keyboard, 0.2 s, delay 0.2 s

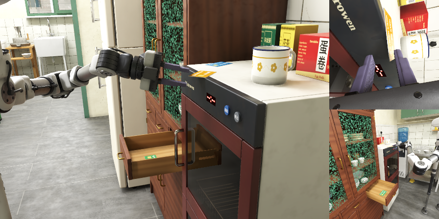R 51 184 845, 98 20 -7, 20 -98 -1, 32. Camera 641, -1 32 95, 100 3 0

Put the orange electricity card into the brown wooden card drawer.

> d8 r5 x12
